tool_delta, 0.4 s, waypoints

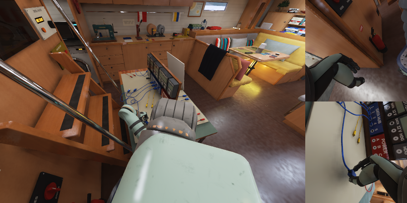R -28 620 414, 36 91 -23, 54 0 84, 2, tips 12 29 105, 18 51 106, 6 37 54. L -221 877 -371, 0 100 1, 89 0 -45, 22, tips 12 -22 104, 18 -57 105, 4 -57 105. Base. Head -73 44. Camera 1485, 2 70 71, 100 -3 0

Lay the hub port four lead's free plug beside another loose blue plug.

R487510426495500490498t505515494i497484494m500500500 L500501500500500500501t500500500i500499500 B500500500 E500500
